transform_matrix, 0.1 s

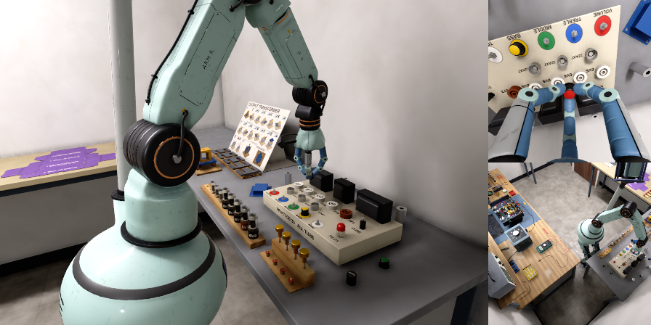R 433 121 146, 8 7 -99, 68 73 11, 15, tips 0 -16 146, 13 8 145, -14 8 146. Base. Camera -104 -574 493, 39 86 -33, 90 -43 -5
matrix: -0.729 0.680 0.083 0.433 0.685 0.725 0.073 0.121 -0.011 0.110 -0.994 0.146; gripper: 0.015; thumb: 0.000 -0.016 0.146; index: 0.013 0.008 0.145; middle: -0.014 0.008 0.146
base: 0.000 0.000 0.000

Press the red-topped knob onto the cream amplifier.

matrix: -0.796 0.601 0.068 0.401 0.605 0.791 0.086 0.161 -0.002 0.110 -0.994 0.138; gripper: 0.001; thumb: 0.000 -0.001 0.138; index: -0.005 -0.003 0.134; middle: 0.005 -0.003 0.135
